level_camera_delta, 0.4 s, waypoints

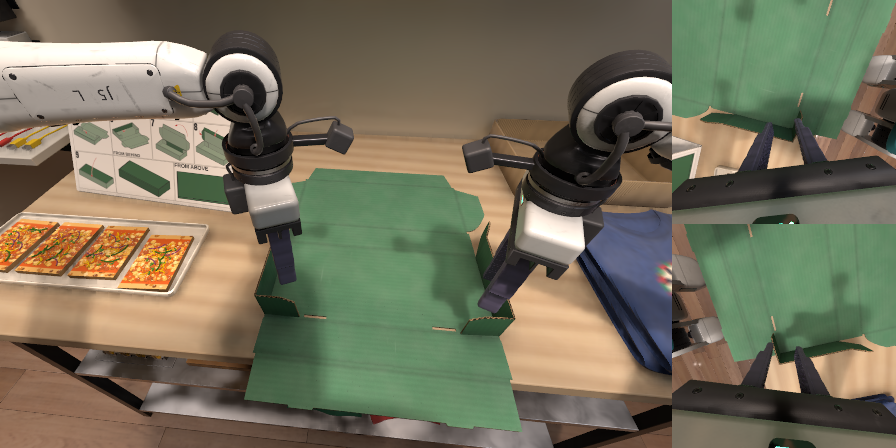R 217 355 230, -1 100 1, 46 0 89, 40. L -77 352 272, 0 100 1, 31 1 -95, 40. Base. Head 5 45. Camera 456, 0 71 71, 100 0 0

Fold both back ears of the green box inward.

R537496579499583500500 L483497602499417500500 B500500500
